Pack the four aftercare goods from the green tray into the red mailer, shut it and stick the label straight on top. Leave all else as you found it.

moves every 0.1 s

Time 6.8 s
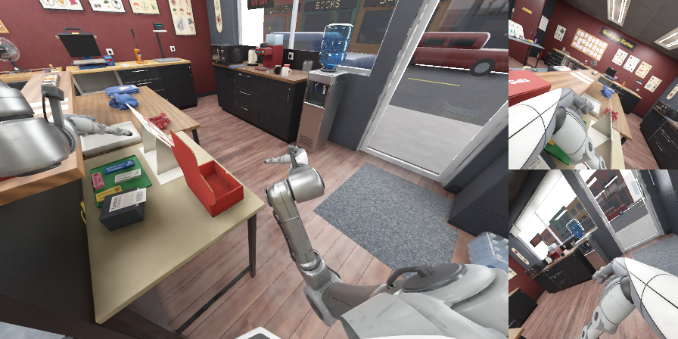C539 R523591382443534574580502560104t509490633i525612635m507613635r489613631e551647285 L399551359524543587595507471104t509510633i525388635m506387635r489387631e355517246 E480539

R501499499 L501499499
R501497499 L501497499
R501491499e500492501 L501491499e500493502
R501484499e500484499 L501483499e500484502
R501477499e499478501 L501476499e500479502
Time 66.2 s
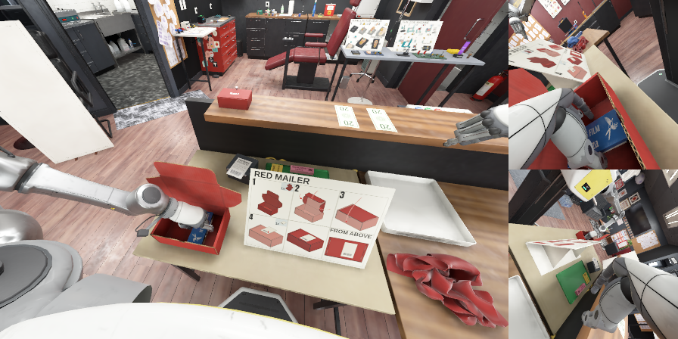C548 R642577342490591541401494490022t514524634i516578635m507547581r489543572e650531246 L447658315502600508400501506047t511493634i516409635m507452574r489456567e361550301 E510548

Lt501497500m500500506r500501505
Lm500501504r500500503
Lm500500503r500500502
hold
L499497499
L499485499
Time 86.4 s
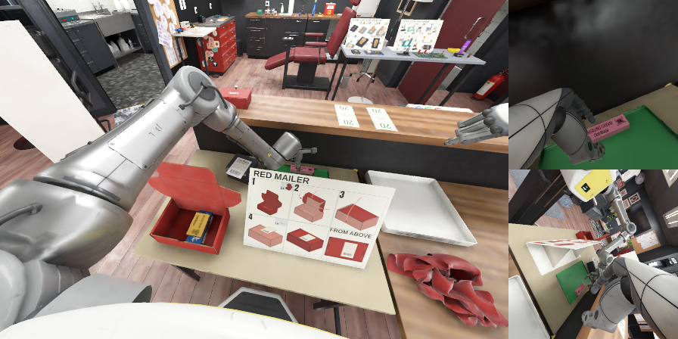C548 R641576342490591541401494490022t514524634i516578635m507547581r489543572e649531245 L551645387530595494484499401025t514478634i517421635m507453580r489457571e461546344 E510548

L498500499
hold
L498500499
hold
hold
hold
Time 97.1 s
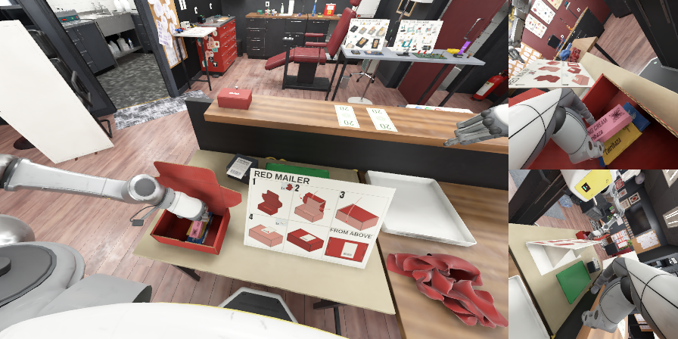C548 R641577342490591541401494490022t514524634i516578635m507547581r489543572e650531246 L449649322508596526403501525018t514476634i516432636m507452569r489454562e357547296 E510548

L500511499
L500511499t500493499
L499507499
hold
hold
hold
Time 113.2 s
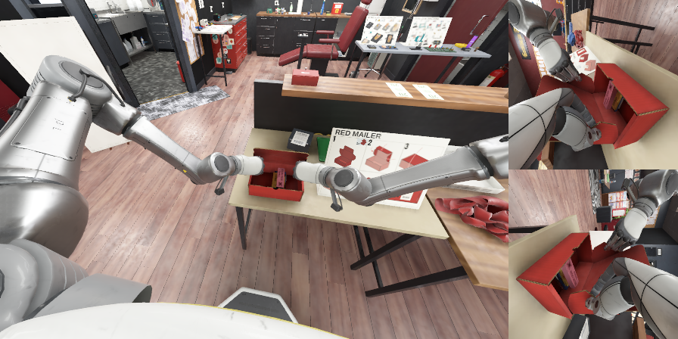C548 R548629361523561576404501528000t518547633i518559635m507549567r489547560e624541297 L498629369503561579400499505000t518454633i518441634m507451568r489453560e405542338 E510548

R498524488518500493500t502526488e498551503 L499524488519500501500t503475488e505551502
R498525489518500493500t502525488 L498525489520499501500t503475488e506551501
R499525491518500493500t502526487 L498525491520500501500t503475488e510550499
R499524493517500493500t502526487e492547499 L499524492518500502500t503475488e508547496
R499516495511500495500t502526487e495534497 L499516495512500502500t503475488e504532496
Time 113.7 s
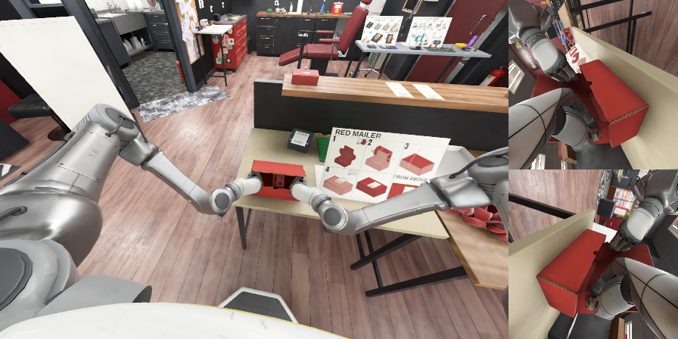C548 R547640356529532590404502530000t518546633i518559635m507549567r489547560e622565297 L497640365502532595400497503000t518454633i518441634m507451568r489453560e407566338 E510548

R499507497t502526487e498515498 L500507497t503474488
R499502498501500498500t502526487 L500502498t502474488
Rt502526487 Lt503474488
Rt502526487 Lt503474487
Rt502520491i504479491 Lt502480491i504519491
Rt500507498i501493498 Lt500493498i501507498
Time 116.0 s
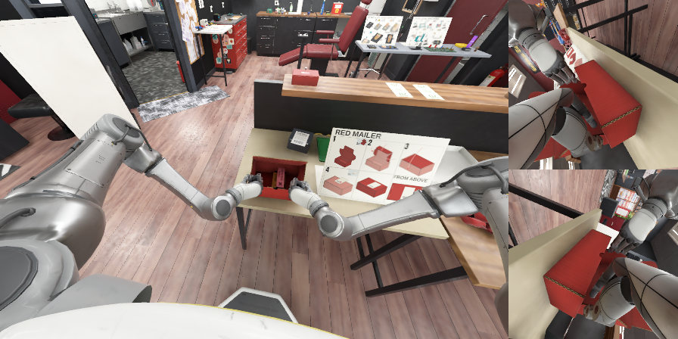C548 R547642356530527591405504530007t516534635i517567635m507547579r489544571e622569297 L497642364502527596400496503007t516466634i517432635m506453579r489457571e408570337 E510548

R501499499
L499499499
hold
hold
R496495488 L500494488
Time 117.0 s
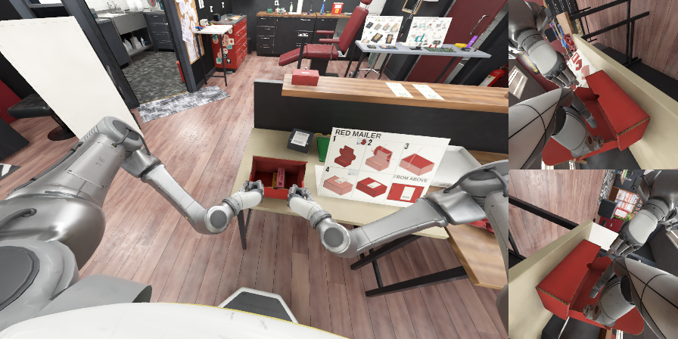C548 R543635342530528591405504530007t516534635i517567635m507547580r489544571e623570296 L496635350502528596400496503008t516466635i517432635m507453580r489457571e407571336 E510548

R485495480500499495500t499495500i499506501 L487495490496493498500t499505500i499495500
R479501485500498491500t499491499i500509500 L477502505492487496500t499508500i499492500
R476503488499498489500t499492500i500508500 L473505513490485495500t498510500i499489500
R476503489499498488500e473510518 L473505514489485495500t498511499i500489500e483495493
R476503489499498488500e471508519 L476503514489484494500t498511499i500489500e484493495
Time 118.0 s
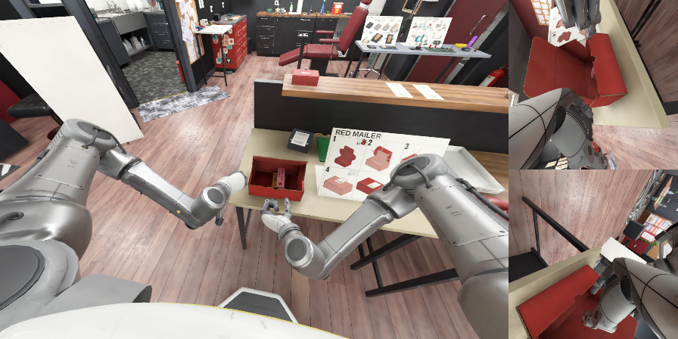C548 R520637331531520593411541521022t514524634i517577636m507547580r489544571e599579310 L475639360466563570412505453051t511495634i516403636m507453580r489457571e394569330 E510548

R479499492498497489500e470498514 L493499510489485494500
R480498493498497489500 L496498509489485494500
R480496495497497489500 L498496508489485493500e504491504
R481496496497497489500 L499495508489486493500
R482494498497497489500 L501494508489486493500
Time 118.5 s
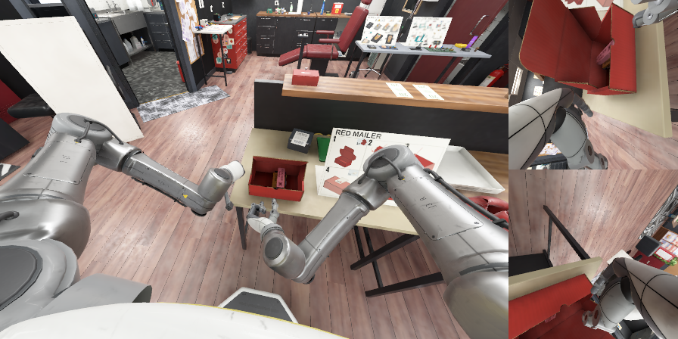C548 R510636329530518594421559514022t514524634i517577636m507547580r489544571e584578316 L472639364459579545428502430052t511496634i516403635m507453580r489457571e394565331 E510548

R482493499496496489500 L501495508488486494500
R483492501496496490500 L501494508488486494500
R484491502496496490500 L502493508488486493500
R485489504496496490500 L503493508489486493500
R485487505496495490500 L503493508488486493500
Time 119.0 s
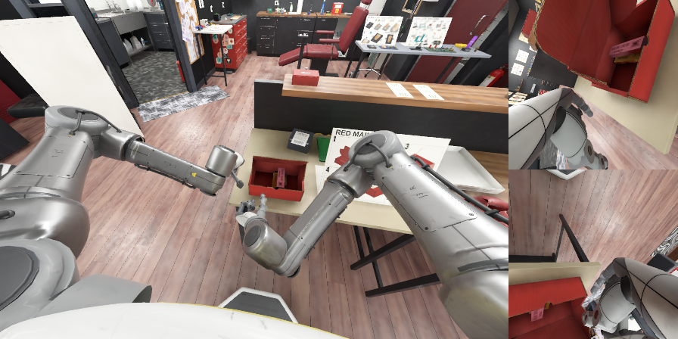C548 R501632331526519595433574504022t514524634i517577636m507547580r489544571e573571321 L473637368461591515448492415052t511496634i516403635m507453580r489457571e395561332 E510548

R487486507495495490500 L504492508488486493500
R488485508495495491500e489471507 L504492509488486493500e506487504
R490484509495495491500 L505492509488487493500e507488505
R491484510495494491500 L505492510488487494500
R493483510495494492500 L506492511488487493500
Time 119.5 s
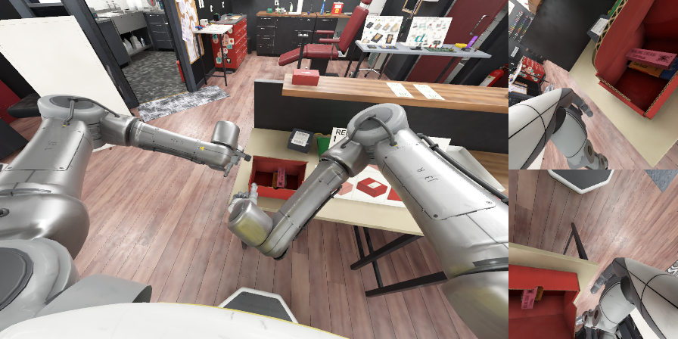C548 R494624336520523595448585490022t514524634i517577636m507547580r489544571e567557324 L476634372473595485469477408052t511496634i516403635m507453580r489457571e397555334 E510548

R495482511495494492500 L507493512488486493500
R496482511495493492500 L507493514488486493500
R497482511494493492500 L507493514488487493500
R500482510494493492500 L508493515488487493500
R502482510495493492500 L509494515488487494500
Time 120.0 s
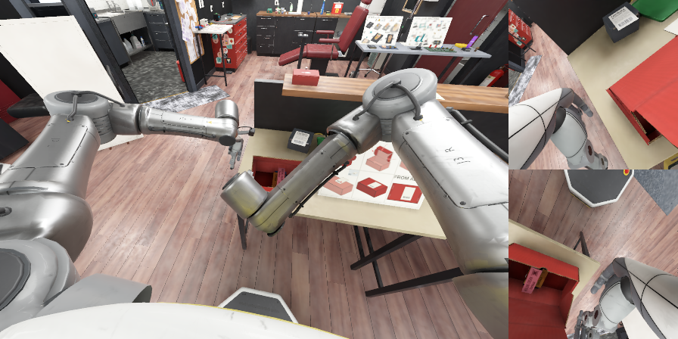C548 R493616342512530595463590476022t514524634i517577636m507547580r489544571e567541324 L480631378492591459488458410052t511496634i516403635m507453580r489457571e402553336 E510548

R503482509495493493500 L510494516487487494500
R505481509495493493500 L510494516487487494500
R507481507495492493500 L511493516488486494500
R509481506495492493500 L512494516488486494500
R510480505495492493500 L513494516488487493500
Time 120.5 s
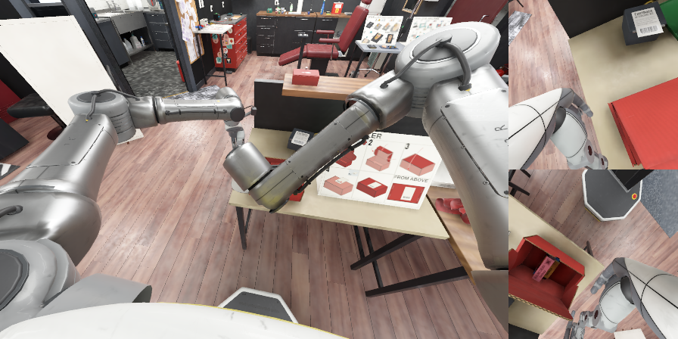C548 R495607346503538593479591464022t514524634i517577636m507547580r489544571e571526321 L487628386514578439503438422052t511496634i516403635m507453580r489457571e410555340 E510548

R512480504495492493500 L514495516488487494500
R513481503495492493500 L515495515488486494500
R515481503495492493500 L517495514488486494500
R516482503495492493500 L518497513488487494500
R515483505495492493500 L520501511488487495500
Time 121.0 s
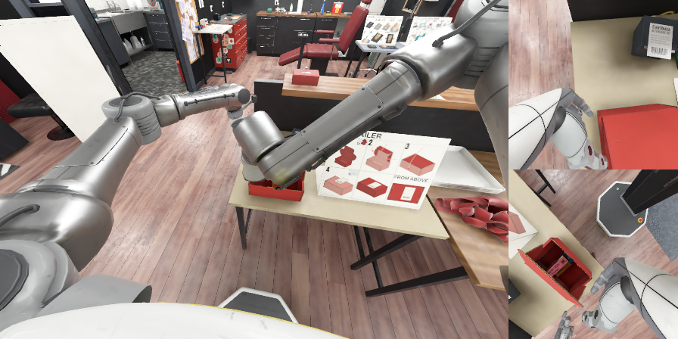C548 R502597348495546589497589454022t514524634i517577636m507547580r489544571e577511315 L496626394538559429512421440052t511496634i516403635m507453580r489457571e424559343 E510548

R513489510496493494500 L523508506489489495500
R510495514497495496500 L523513500491491496500
R506499510498497498500 L516510497495494498500
L506503498
L500499498
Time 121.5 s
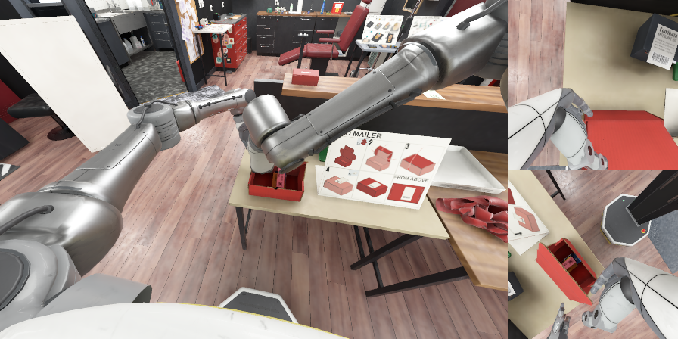C548 R505596353491550586505586450022t514524634i517577636m507547580r489544571e580507312 L504630395549549428514414451052t511496634i516403635m507453580r489457571e434565343 E510548

hold
hold
hold
R502500500
R502500499
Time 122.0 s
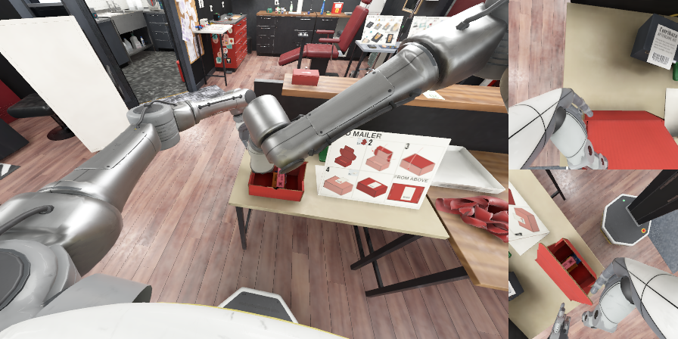C548 R505596353491550586505587450022t514524634i517577636m507547580r489544571e580507313 L504630395549549428514414451052t511496634i516403635m507453580r489457571e434565344 E510548

hold
hold
hold
R501507503t500503500i500497500 L506507494501500500500t500499500i500501500
R502515507500501499500t500508499i500492499m500500499r500500499 L512514490t500494500i500506500m500500499r500500499e507506499
R502518510t501503500i500496500m500500501r501500500 L513516489501500500500t500499500i500501500m500501500r499500500
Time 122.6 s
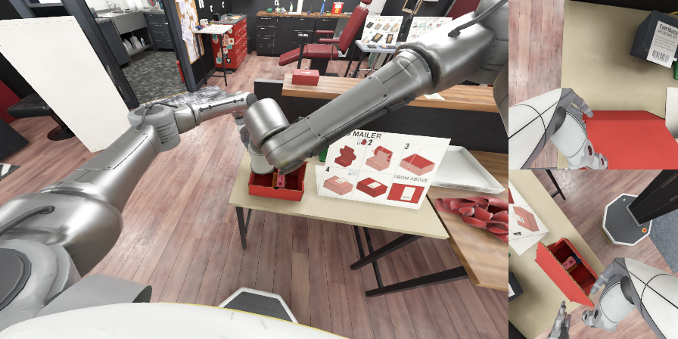C548 R506599354492550586505586450018t515527634i517574636m507547580r489544571e580510314 L506633393549550428514414450050t511494634i516404635m507453580r489457571e434566344 E510548

R502515510t500505499i500494499m499500500 L511512491t500497500i500503500r500500499
R502514509t500499500i500501500m500500501 L508511492501500500500t500502500i500498500m500500501r500500501
R503512508i499501500 L507508493
R502507505 L504504495
R501502501
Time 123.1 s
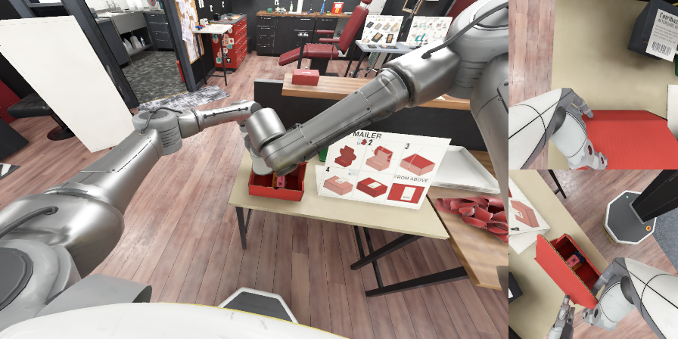C548 R507606359492550586505586450015t515529634i516572635m507547580r490544571e580515316 L510638390549550429514415449049t511494634i516405636m507453581r489457572e435568343 E510548

hold
Rt500501500i500498500
Rt500504500i500495500
hold
Rt501504501i501494500
Rt501503500i501494500
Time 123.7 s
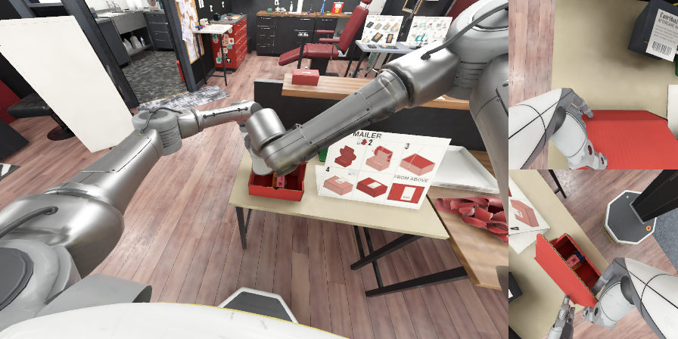C548 R507606359492550586505586450009t516532634i516568636m507547580r490544571e580516316 L510638390549551429514415449049t511494634i516404635m507453581r489457572e435568343 E510548

Rt501504500i501494500
Rt501505500i501494500
Ri500494500
Rt500504500i500494500
Rt501504500i501494499
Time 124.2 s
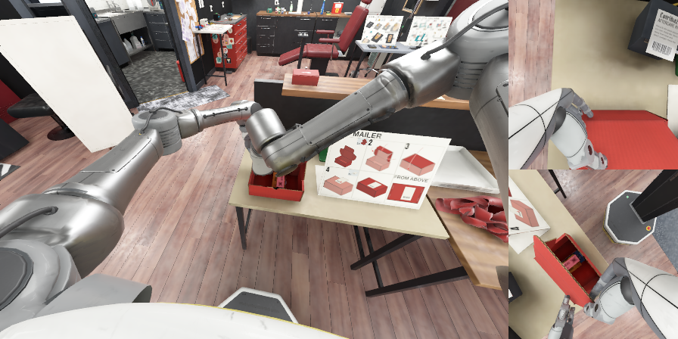C548 R507606359492550586505586450000t516538634i517559636m507547580r490544571e580516316 L510638390549551429514415449049t511494634i516404635m507453581r489457572e435568343 E510548

Rt501504500
Rt500504499i501494498
Rt501515495i502484494m500500497r499500498
Rt503524489i505474488r499500497
Rt503527488i506471486m500500496
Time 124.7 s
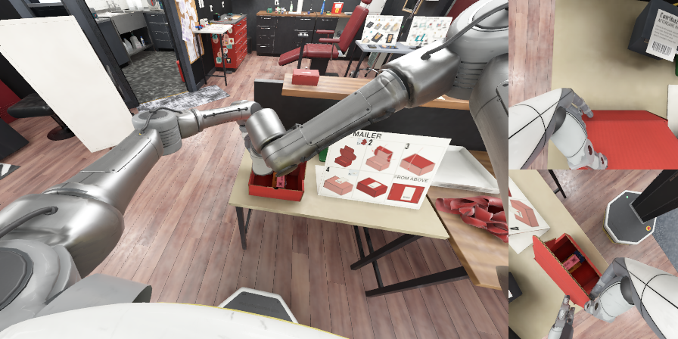C548 R507606359492550586505586450000t517541634i518556636m507547578r489544569e580515316 L510638390549550429514415449049t511494634i516404635m507453581r489457572e435568343 E510548

Rt503527488i506471486m500500497r500500497
Rt503526488m500500497r500500497
Rt503527488m500500497r500500497
Rt503527488m500500497r500501497
Rt503527488m500500497r500501497
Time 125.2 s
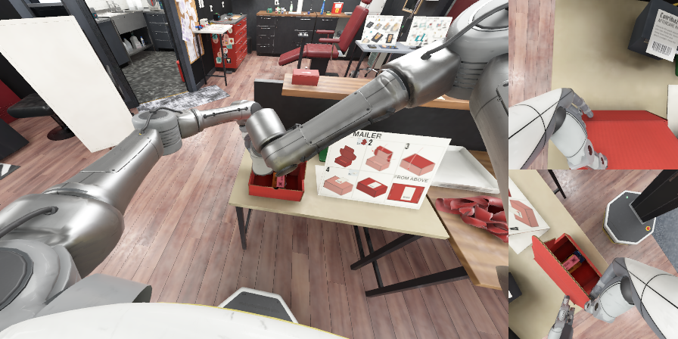C548 R507606359492551586505586450000t517541634i518555636m507547573r489544565e580516316 L510638390549550429514415449049t511494634i516404635m507453581r489457572e435568343 E510548

Rt503527488m500500497r500501497
R500498499t503527488m500500497r500501497
Rt503527488m500500497r500501497 L501499497
Rt503527488m500501497r500501498
Rt503527488r500501499 Lt500499500
Rt503527488m500501499
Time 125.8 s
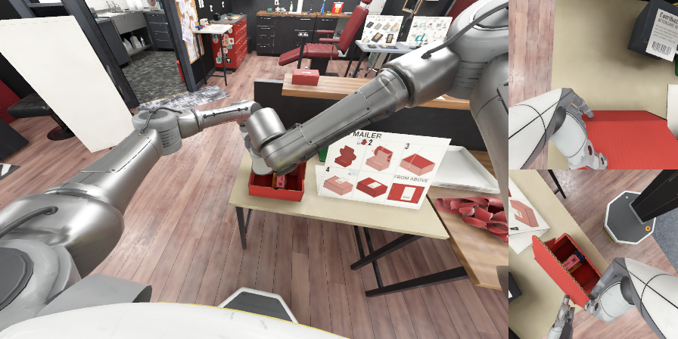C548 R506606359492551586505586450000t517541634i518555636m507548568r489546560e580515316 L510638390549550429514415449050t511494634i516404635m507453581r489457572e435568343 E510548

Rt503527488
R500502497505500500500t503527488
R500509493513500501500t503527488 L500499498500500500500
R499514489518500502500t503527488 L500499499499500500500
R499517489520499502500t503527488i505473486
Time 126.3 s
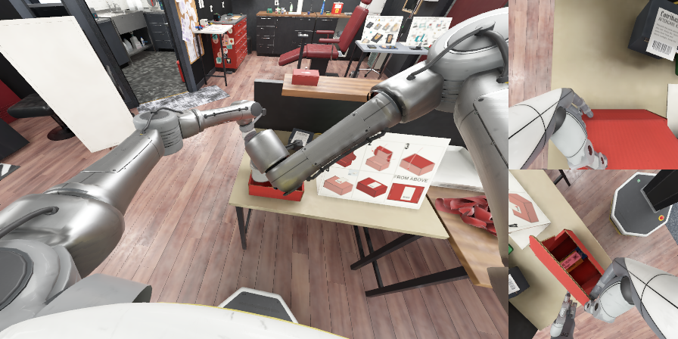C548 R506609357492535593503594466000t517540634i518555635m507548568r489546560e580522318 L510638390549549428514414450049t511494634i516404635m507453581r489457572e436569343 E510548

R500517491521499502500t503527488 L501499500499500500500
R500519493521500502500t503527488i505474487
R500520495521500502500t503528488
R500522498521500502500t504529488 Li499501500
R501523501521500502500t504529488i505476488e485544505
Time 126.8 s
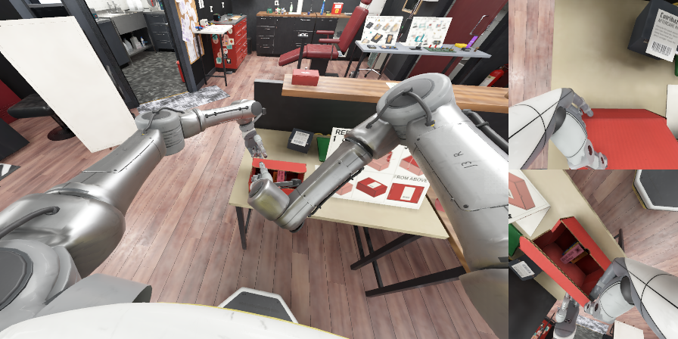C548 R505617355491499600500600501000t517539634i519552635m507548568r489546560e576543323 L510638391549549428514414450050t511494634i517402635m507453581r489457572e437569344 E510548

R502525503521500502500t504529487
R502525507521500502500t504529488 Li498503500
R503523509520500502500t504529488i505478489 Li498504500
R503521513520500502500t504528488 L500500496499500501500
R504521517519500501500t504528488e497541493 L500500496i498504500
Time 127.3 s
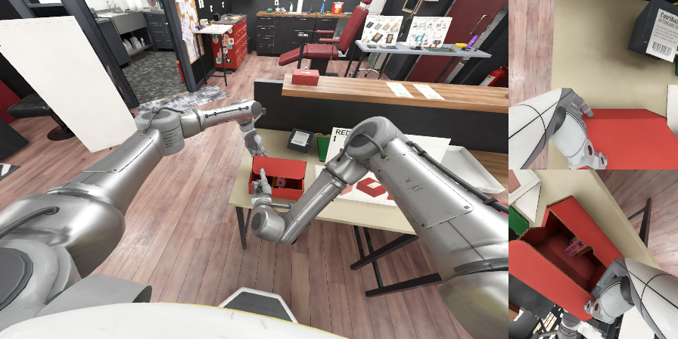C548 R506627359491463592496593537000t517540634i518553635m507548568r489546560e568564323 L510638391549550428514414450050t511494634i517403635m507453581r489457572e437569343 E510548

R503517515513500501500t502515495i502488495e504536492
R502509507504500500500t500499500i500499500e509521494
R501504502495500499500i500501500e514508496 Lt500501500i498504500
R501502501490500499500e516499498
R501501501487500499500t501503499i500501500 Li498504500
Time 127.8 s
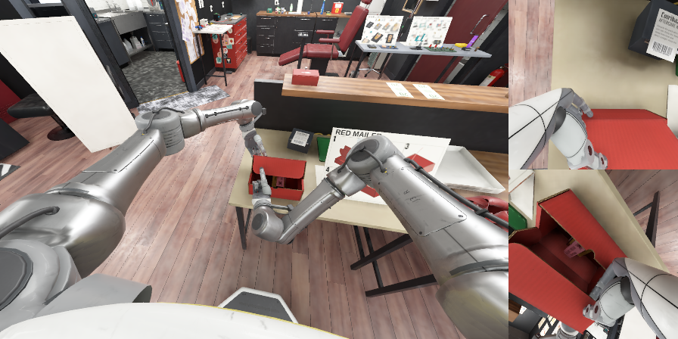C548 R506631361491464593497593536002t515532635i519552635m507548568r489546560e572574320 L510638391549550428514414451050t511494634i516403635m507453581r489457572e437569343 E510548

R502501501485500498500t501504499i500503500
R501501500483500498500t501503498i499508499m500500501 Li498504501
R501500500481500498500t500501498i498516499m500499506r500498505 Lt500499500
R501500499480500498500t500498498i497526498m500498508r500497507 Li499505501
R501500497480500498500i498514501m500499507r500498508
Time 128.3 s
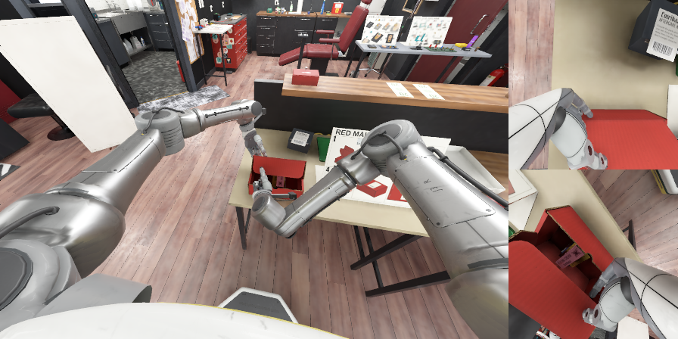C548 R507633361490494599500600506017t515527634i516572634m507547574r489544566e578565321 L510638391549550428514414450049t511494634i515405636m507453581r489457572e437569343 E510548

R501499497480500498500i499504501m500501504r500499506 L501500496501500500500i500504500
R501498497480500498500m500501504 L500500495503500499500
R501499497480501498500m500500502r500500502 L500500494505500499500
R501500497480501497500t501505500m500500502 L500500494507500499500t500497500i501502500m500500499r500500499
R500500497479500498500m500500502r500500501 L500501493508500499500t500492500i501506500m500500497r500500497
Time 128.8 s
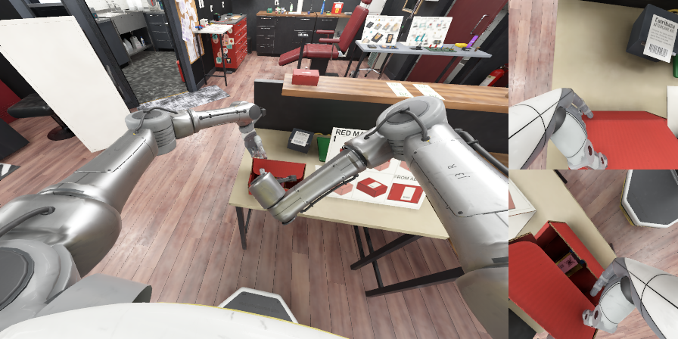C548 R507634359491528596504596472016t515527633i516571635m507547578r489544571e580552322 L510638390549555433513419443048t511493634i516406636m507453580r489457571e431568343 E510548

R501500497479500498500 L500501493508500499500t500492500i501505500m500500496
R501500497479501498500t500502500 L500501494507500499500t500493500i500504500r500500497
R501501497480501498500 L500501494507500499500t500496500i500502500m500500497r500500497
R501502497481501498500t500499501 L500502495506500499500t500498500i500501500m500500497
R501503497483500498500 L500502495506500499500t500499500i500501500m500500498r500499498
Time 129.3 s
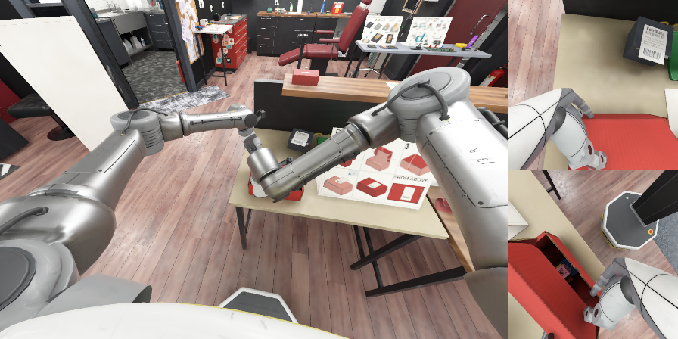C548 R507636357493559581506581442012t515531633i516571635m507547580r489544571e578540322 L510639389550562440512426434045t512491634i517406636m507453575r489456567e423568342 E510548

R499505498487500499500t499497501 L500502495507500499500i500499500m501500500r500499500
R496508498491501500500e490498502 L500502494508500498500t499500500m500500502r500500501e488500497
R496509498t499495501 L500502493508500498500r500500502e488499497
R498510498 L499503493509500498500t500499500i500501500m500500502
R499510496t499494501 L499504493511500499500t500502500i499500500m500500502r500500502
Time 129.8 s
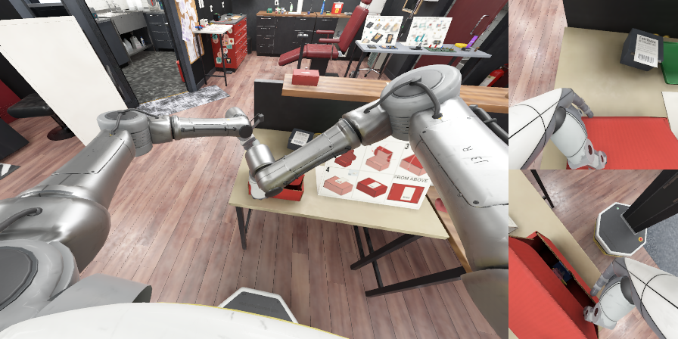C548 R505642355493567574506575434011t516532634i516571635m507547580r489544571e574539323 L510640387553568449510436424045t512490634i517405636m507453577r489456568e416567340 E510548

R499508493t499493501 L500504493512500499500t500500501i500501500
R500505493t498492502 L500503493510501498500t500502500i500499500
Rt498491502 L500503494t499503500m500500503r500501502
R501499499 Lt499505500m500500502
Rt498491501 Lt499505500i500499500
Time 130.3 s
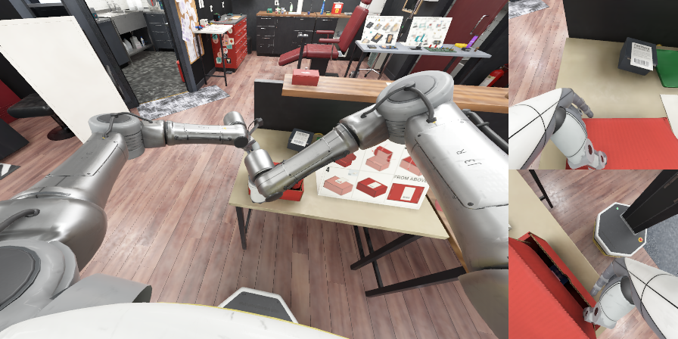C548 R505644353493567574506574433013t515530635i516571635m507547580r489544571e574542323 L510641387554572456509443418046t512491634i516405636m507453580r489457571e412568338 E510548

R501498500500500500500 Lt499506500r500500501
Rt498491501
Rt498491500 Lt499506500
R500499497 L500502496503500500500
R499500489 L498503496506500500500
R499505485501500500500t499492501 L497504496507500499500
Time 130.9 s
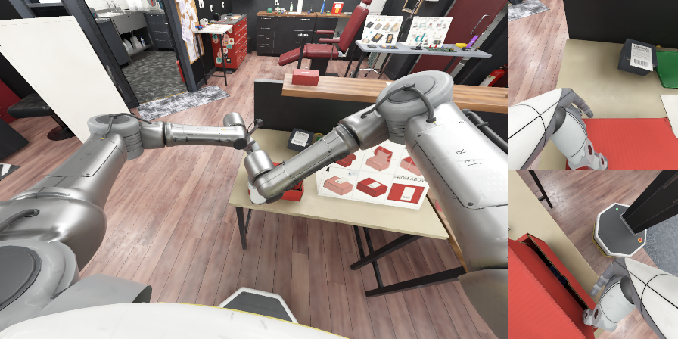C548 R504644351493567574506574433018t515526634i516571635m507547580r489544571e574542323 L509641386554573458509446416052t511496634i516404636m507453580r489457571e410569338 E510548

R499511486503500500500t499494501 L497503496506500499500t500502499
R499517491504500500500t500498501 L499502497504500499500t500500499
R500520495506500501500t501506500 L500501498503500500500t500498500
R501518499506500501500t501508499 L501503497505500500500
R502513501505500501500t501509499 L500506496508501499500t501496501
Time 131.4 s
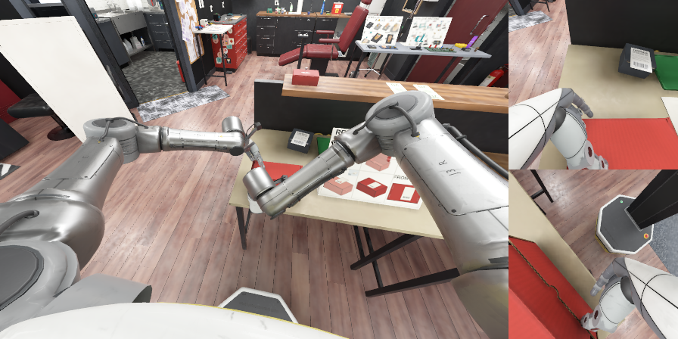C548 R504651348493560579506580440026t513518635i516571635m507547580r489544571e573551323 L508642386555576464508452413054t511499633i516404636m507453580r489457571e407571337 E510548

R502510502t502515498 L500509495512501498500t501495500
Rt503520498 L499513495515500498500t501495500
Rt504524497 L499512495514500498500t501495500
Rt505526497 L500509496508500498500t501494501e495515493
Rt505529496
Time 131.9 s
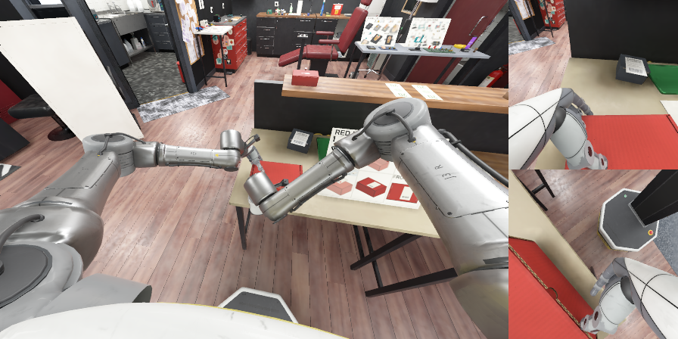C548 R504652349492557582505582443028t513516635i516571635m507547580r489544571e574554324 L508645386557580479507470405050t511495633i516404636m507453580r489457571e403579333 E510548

Rt505531495
R501506502497500499500t506533493 Lt501496500
Rt506535492
R501505497t506530493i500505501 L500501500t500497500i500498500r500499500
R500501489t506530492i500506501 L500493502m500500501
R503491483t506531491i500505500 L499483504
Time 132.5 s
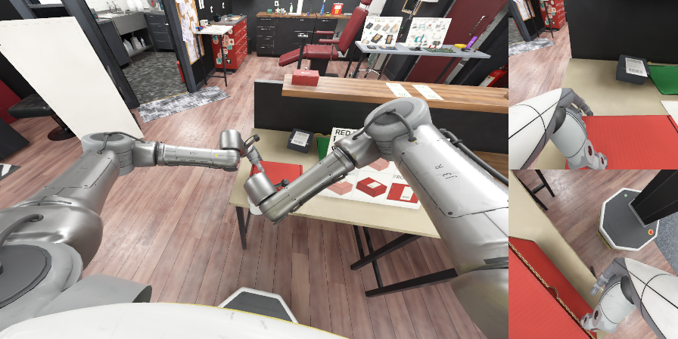C548 R504651347492557582505582444026t513519635i516575636m507547580r489544571e574553323 L508644386557580479507470405049t511493634i516403636m507453580r489456571e403578333 E510548

R510478480t506531491 L495475504t500501500
R515466481t501506498 L491473502t500503500
R516462481t497483505 L489472502m500500499
R512470485t496478506 L492479502
R506485493t497483504
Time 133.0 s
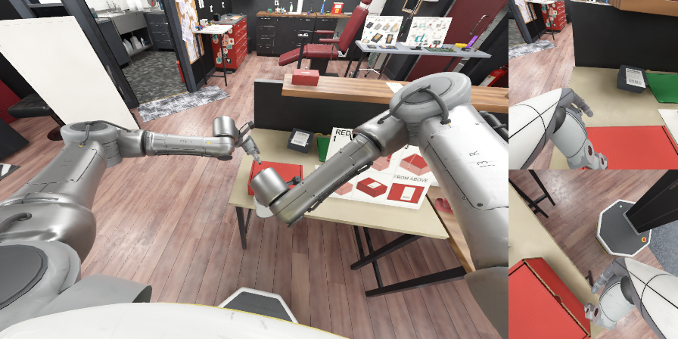C548 R509637337492559581506581442014t516533632i516577635m507547580r489544571e581541322 L504632388558579479506471405051t511495634i516402636m507453580r489456571e398569333 E510548

L500498500
hold
R501499499
B503500501
B512498503
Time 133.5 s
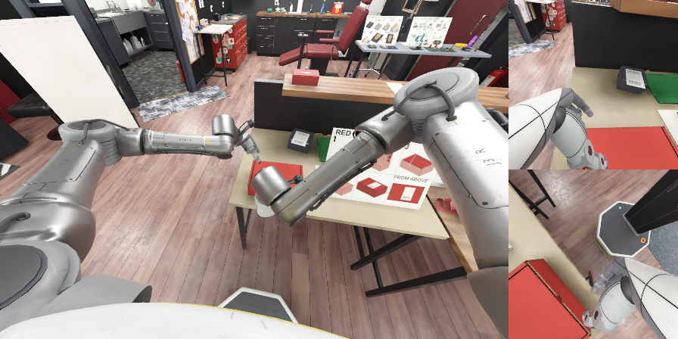C548 R510636337493559581506581441022t514524634i516577635m507547580r489544571e581540322 L504631388558579479506470405051t511495634i516402636m507453580r489456571e398569333 E510548

B524495506
B531493508
B529493507
B519496504
hold
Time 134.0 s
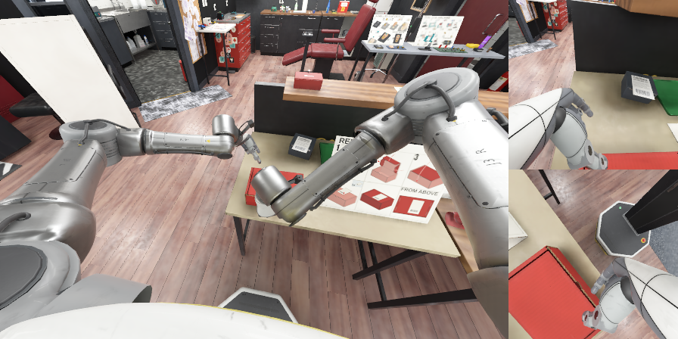C549 R510637336492560580506580441022t514524634i516577635m507547580r489544571e580540319 L503632387557579479506470405051t511495634i516402636m507453580r489456571e397569330 E510548

hold
hold
hold
hold
hold
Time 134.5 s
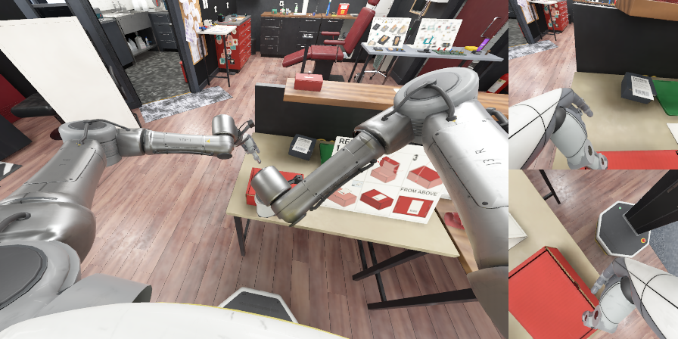C548 R510636337493559580506581441022t514524634i516577635m507547580r489544571e581540321 L504632388557579479506470405051t511495634i516402636m507453580r489456571e398569333 E510548

hold
hold
hold
hold
R511490513499506501500 L500498495t500499500
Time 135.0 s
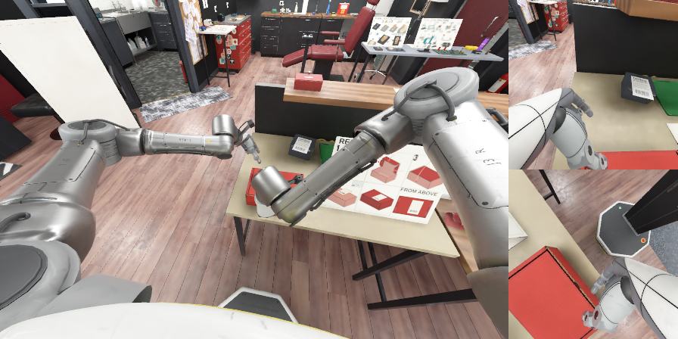C548 R510636337493559580506581441022t514524634i516577635m507547580r489544571e581540321 L504631388558579479506470405051t511495634i516402636m507453580r489456571e398569332 E510548

R522482528497511502500 L499497490t501495500i500504500
R528485539497512502500 L498496487
R529494544498511501500 L499496486i500504500
R530498548499510501500 L498496487t501496500i500504500
R530499549498509501500 L498496487t501496500i500504500
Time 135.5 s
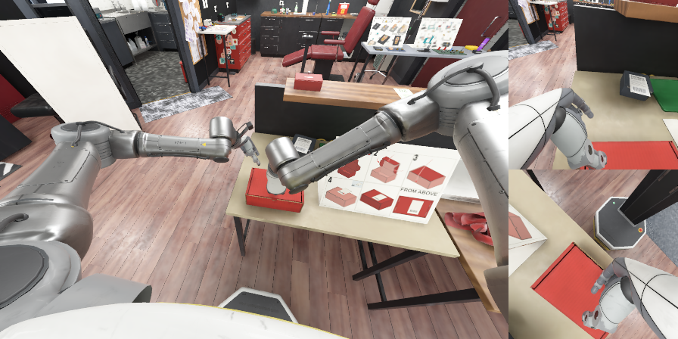C548 R524631357506562578492578438022t514524634i516577635m507547580r489544571e590533318 L503630383558579479506471405044t512490634i516407636m507453580r489456571e395569331 E510548

R531499549498510500500 L497496487500501500500i500504500
R531499548497511500500 L498496487t501497500i500504500
R530499547497511501500 L498496488t501497500i500504500
R530499548497511501500 L499497489i500505500
R531498547497511500500 L499497490i500505500
